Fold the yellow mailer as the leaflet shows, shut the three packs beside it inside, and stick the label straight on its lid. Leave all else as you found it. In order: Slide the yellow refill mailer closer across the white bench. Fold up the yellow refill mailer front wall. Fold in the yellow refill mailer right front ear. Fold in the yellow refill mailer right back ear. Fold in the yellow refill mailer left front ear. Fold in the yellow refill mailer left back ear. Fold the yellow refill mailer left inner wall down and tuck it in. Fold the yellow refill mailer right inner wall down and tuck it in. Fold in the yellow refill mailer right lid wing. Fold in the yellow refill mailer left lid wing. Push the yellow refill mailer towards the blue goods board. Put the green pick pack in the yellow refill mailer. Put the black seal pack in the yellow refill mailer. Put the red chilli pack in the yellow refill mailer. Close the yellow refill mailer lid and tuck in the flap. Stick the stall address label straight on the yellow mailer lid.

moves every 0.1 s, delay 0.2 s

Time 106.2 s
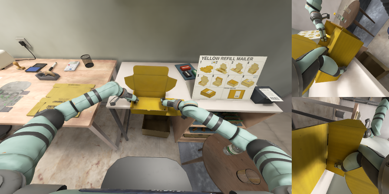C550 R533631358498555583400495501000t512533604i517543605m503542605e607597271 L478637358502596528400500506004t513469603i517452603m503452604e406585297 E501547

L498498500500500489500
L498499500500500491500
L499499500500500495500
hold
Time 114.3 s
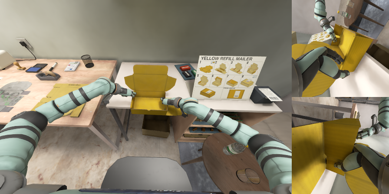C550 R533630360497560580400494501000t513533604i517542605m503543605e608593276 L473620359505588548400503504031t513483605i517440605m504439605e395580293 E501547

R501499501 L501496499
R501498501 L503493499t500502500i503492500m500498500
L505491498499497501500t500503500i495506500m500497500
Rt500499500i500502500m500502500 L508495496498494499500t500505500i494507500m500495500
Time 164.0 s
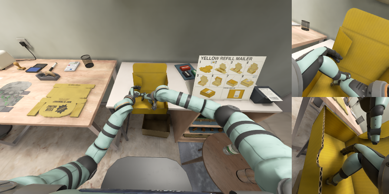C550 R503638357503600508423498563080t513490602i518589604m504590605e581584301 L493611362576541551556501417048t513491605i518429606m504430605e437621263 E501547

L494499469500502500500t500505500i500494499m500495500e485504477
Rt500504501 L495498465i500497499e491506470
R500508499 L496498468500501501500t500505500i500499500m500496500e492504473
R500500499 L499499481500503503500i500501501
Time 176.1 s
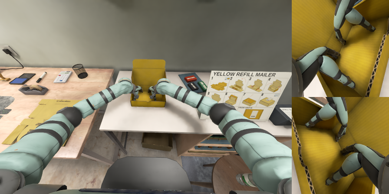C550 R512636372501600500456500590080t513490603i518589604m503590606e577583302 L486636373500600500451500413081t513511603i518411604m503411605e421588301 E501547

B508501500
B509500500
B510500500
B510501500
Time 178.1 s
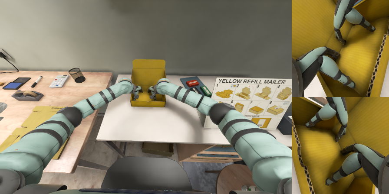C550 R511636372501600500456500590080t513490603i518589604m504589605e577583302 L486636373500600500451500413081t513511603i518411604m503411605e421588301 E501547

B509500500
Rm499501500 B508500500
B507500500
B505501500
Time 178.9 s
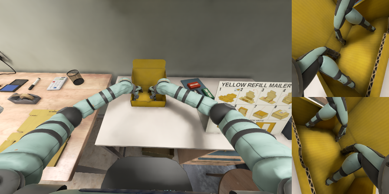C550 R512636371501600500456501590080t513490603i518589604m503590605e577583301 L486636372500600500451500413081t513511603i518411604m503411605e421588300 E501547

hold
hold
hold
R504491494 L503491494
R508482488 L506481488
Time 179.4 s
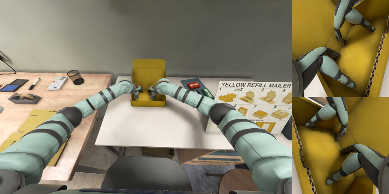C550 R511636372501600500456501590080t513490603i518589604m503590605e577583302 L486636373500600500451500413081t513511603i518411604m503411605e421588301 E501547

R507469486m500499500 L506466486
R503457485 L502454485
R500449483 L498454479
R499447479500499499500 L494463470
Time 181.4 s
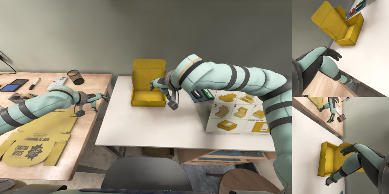C550 R516578326519596520425501566080t513490603i518589604m503589605e599549303 L437610332504600504443506418066t513501605i518423606m504423605e370564261 E501547

Lt500494500i500503500m500502500
Lt500502499i500497500m500498500
B501499496
B502496485
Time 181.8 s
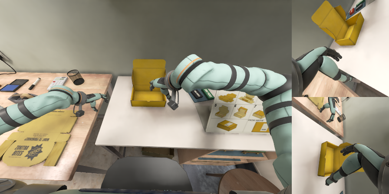C550 R516578326519596520425501566080t513490603i518589604m503589605e599549303 L437610332503600504444505418059t513496605i518425605m504425605e370564260 E501547

Lt500502500 B503493475
B503493476
hold
B500499497
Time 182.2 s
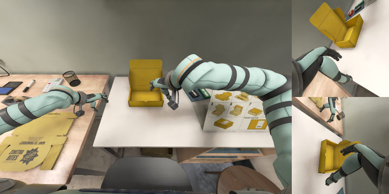C550 R517578326519596520425501566080t513490603i518589604m503589605e600549303 L438610333504600504444506418062t513498604i518423605m504423605e371564261 E501547

R496498497501500500500 L496499497 B500499498
B500499496
B500499494
R503499500 B501498493
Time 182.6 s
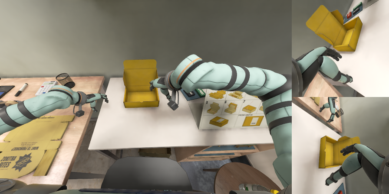C550 R516578326518596521425500566080t513490603i518589604m503589605e599549303 L437610332503600504443505418063t513499604i518423605m504423605e369564260 E501547

B502497491
B501497490
B501497488
B502496487
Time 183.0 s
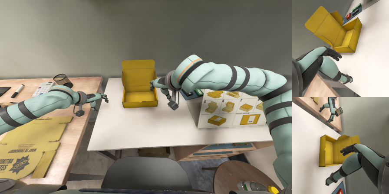C550 R516578326518596521425500566080t513490603i518589604m503589605e599549303 L437610333503600504444505418063t513499604i518423605m504423605e370564261 E501547

B502496486
B501496485
B502496484
B502495484
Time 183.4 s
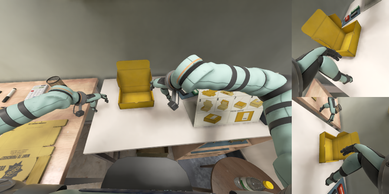C550 R516578326518596521425500566080t513490603i518589604m503589605e599549303 L437610332503600504444505418063t513499604i518423605m504423605e370564261 E501547

B502495483
B502495483
B502495483
B502495483
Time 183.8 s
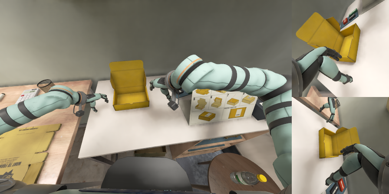C550 R516578326518596521425500566080t513490603i518589604m503589605e599549303 L437610332503600504444505418063t513499604i518423605m504423605e370564260 E501547

B502496483
B502496483
B502495483
B502495484
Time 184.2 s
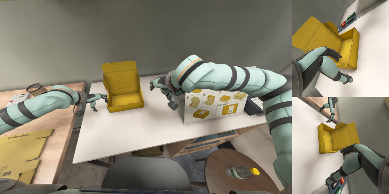C550 R516578326518596521425500566080t513490603i518589604m503589605e599549303 L437610332503600504444505418063t513499604i518423605m504423605e369564261 E501547

B502496485
B502496487
B501496488
B501497489
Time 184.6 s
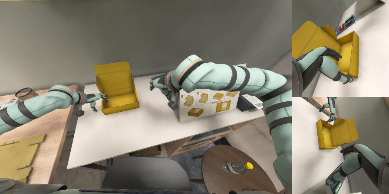C550 R516578326518596521425500566080t513490603i518589604m503589605e599549303 L437610332503600504444505418063t513499604i518423605m504423605e369564260 E501547

B501498490
B501498491
B501498492
B501498494
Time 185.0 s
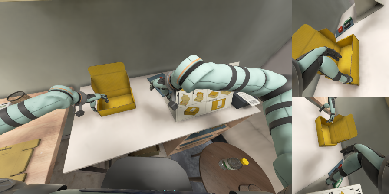C550 R516578326518596521425500566080t513490603i518589604m503589605e599549303 L437610332503600504444505418063t513499604i518423605m504423605e369564261 E501547

B500499496
hold
hold
hold
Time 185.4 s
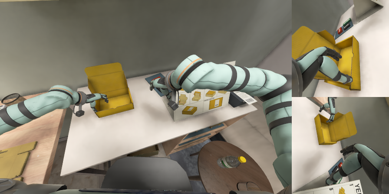C550 R516578326518596521425500566080t513490603i518589604m503589605e599549303 L437610332503600504444505418063t513499604i518423605m504423605e369564260 E501547

B501499499
B501499498
B500499498
B500499497
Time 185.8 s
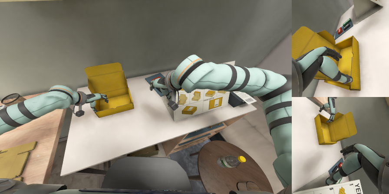C550 R516578326519596521425500566080t513490603i518589604m503589605e599549303 L437610333503600504444506418063t513499604i518423605m504423605e370564261 E501547

B501499496
B501499496
B500499496
B500499495
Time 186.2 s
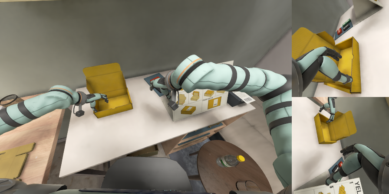C550 R516578326518596521425500566080t513490603i518589604m503589605e599549303 L437610332503600504444505418063t513499604i518423605m504423605e369564261 E501547

B501499494
B501498494
B501498494
B501498494
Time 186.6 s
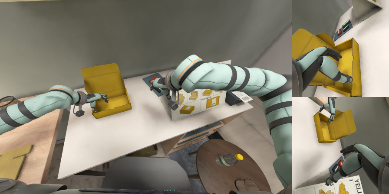C550 R516578326518596521425500566080t513490603i518589604m503589605e599549303 L437610332503600504444505418063t513499604i518423605m504423605e370564261 E501547

B501498493
B500498492
B501498492
B501498492
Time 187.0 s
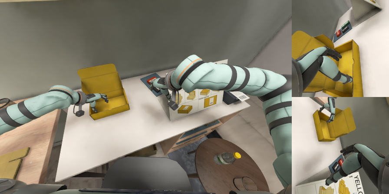C550 R516578326518596521425500566080t513490603i518589604m503589605e599549303 L437610332503600504444505418063t513499604i518423605m504423605e370564260 E501547

B501498492
B501497492
B501497491
B501498491
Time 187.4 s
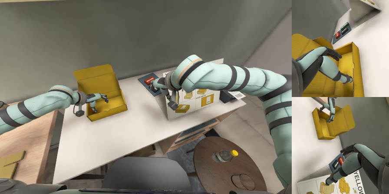C550 R516578326518596521425500566080t513490603i518589604m503589605e599549303 L437610332503600504444505418063t513499604i518423605m504423605e370564261 E501547

B500500501
hold
hold
hold
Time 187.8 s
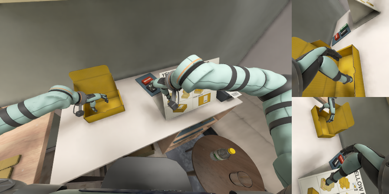C550 R516578326518596521425500566080t513490603i518589604m503589605e598549303 L437610332503600504444505418063t513499604i518423605m504423605e369564260 E501547

hold
hold
hold
hold
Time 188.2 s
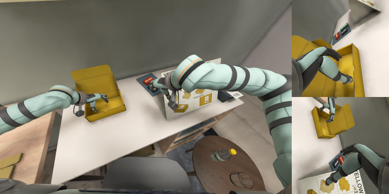C550 R516578326518596521425500566080t513490603i518589604m503589605e599549303 L437610333503600504444505418063t513499604i518423605m504423605e370564261 E501547

hold
hold
hold
hold
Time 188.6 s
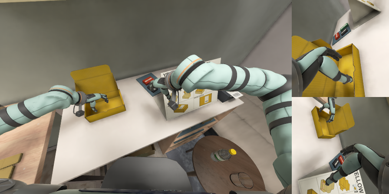C550 R516578326518596521425500566080t513490603i518589604m503589605e599549303 L437610332503600504444505418063t513499604i518423605m504423605e370564260 E501547

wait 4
B500501502
B499502506
B499502509
B499502508
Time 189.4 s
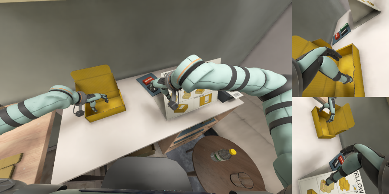C550 R516578326518596521425500566080t513490603i518589604m503589605e599549303 L437610332503600504444505418063t513499604i518423605m504423605e369564260 E501547

B500500499 E501500
E517499
E545497
E578494
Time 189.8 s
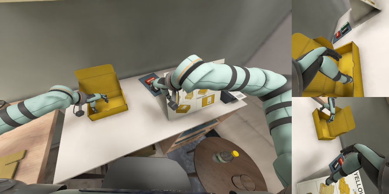C550 R517578326519596521425500566080t513490603i518589604m503589605e600549303 L437610333504600504443506418063t513499604i518423605m504423605e370564261 E501547

E601492
E607492
E592493
E560496
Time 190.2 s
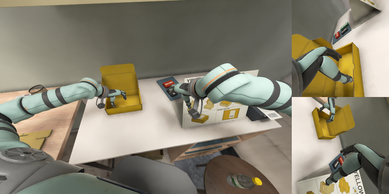C549 R540578318523596515446500584080t513490603i518589604m503589605e614549273 L466611345504600503423505436063t513499604i518423605m504423605e381564294 E517545

hold
hold
hold
hold
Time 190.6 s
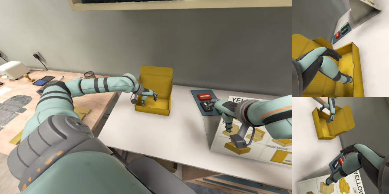C547 R565579300527596507475500597080t513490603i518589604m503589605e621550235 L503611350505600502407505463063t513499604i518423605m504423605e407565328 E535544

hold
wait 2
B500500499
B500499497
B500498494
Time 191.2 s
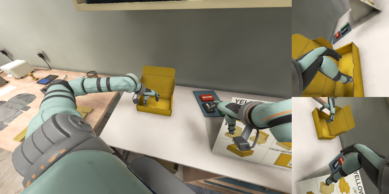C547 R566579300527596507476500597080t513490603i518589604m503589605e621550234 L504611350505600502407505464063t513499604i518423605m504423605e408565329 E536544

B500498492
B500498490
B501497488
B501497487
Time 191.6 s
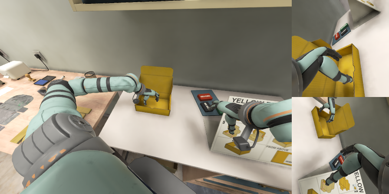C547 R566579300527596507476500597080t513490603i518589604m503589605e621550234 L504611350505600502407505464063t513499604i518423605m504423605e407565329 E536544

B500497485
B500496484
B500496484
B500496484
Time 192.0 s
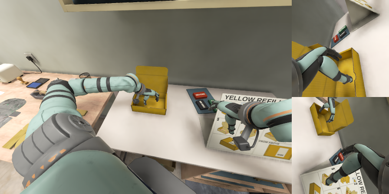C547 R566579300527596507476500597080t513490603i518589604m503589605e620550234 L504611350505600501407505464063t513499604i518423605m504423605e407565328 E536544

B501496483
B501496483
B500497484
B500497486
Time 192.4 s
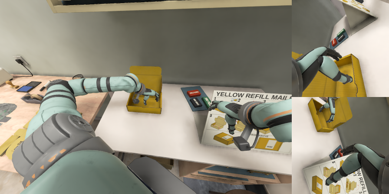C547 R566579300527596507476500597080t513490603i518589604m503589605e621550235 L504611350505600502407505464063t513499604i518423605m504423605e407565329 E536544

B500497487
B500497489
B500498491
B501498493
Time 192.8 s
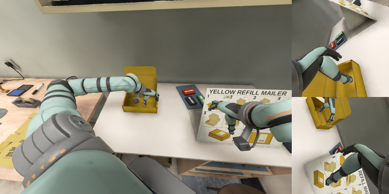C547 R566579300527596507476500597080t513490603i518589604m503589605e621550234 L504611350505600502407505464063t513499604i518423605m504423605e407565329 E536544

B501499495
B500499497
B500499494
B500496482
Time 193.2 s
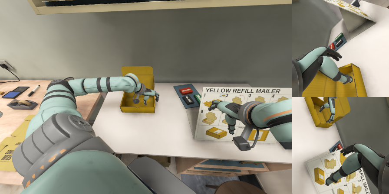C547 R566579300527596507476500597080t513490603i518589604m503589605e620550234 L504611350505600502407505464063t513499604i518423605m504423605e407565329 E536544

B500492465
B501488450
B501486442
B501486442
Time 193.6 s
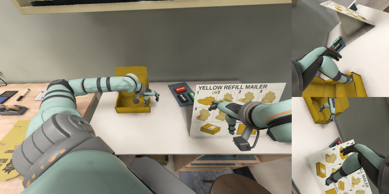C547 R566579299527596506476500597080t513490603i518589604m503589605e621550236 L505611350506600501407506464063t513499604i518423605m504423605e407565327 E536544

B501488449
B501491463
B500496481
hold
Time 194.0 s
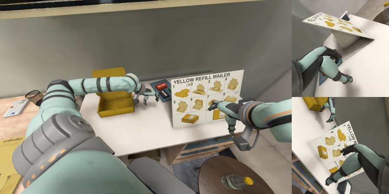C547 R565579300527596507476500597080t513490603i518589604m503589605e619550236 L504611350505600502407505464063t513499604i518423605m504423605e404565328 E536544

hold
hold
hold
hold
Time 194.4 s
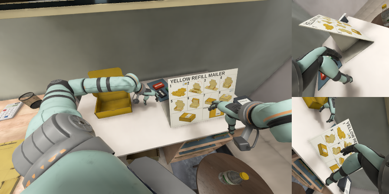C547 R566579300527596507476500597080t513490603i518589604m503589605e621550234 L504611350505600502407505464063t513499604i518423605m504423605e408565329 E536544

hold
hold
hold
hold
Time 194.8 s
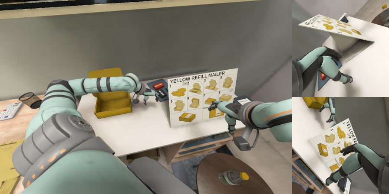C547 R566579300527596507476500597080t513490603i518589604m503589605e620550234 L504611350505600502407505464063t513499604i518423605m504423605e407565329 E536544

Le501514497
Le503532492
Le507543488
Le511546485
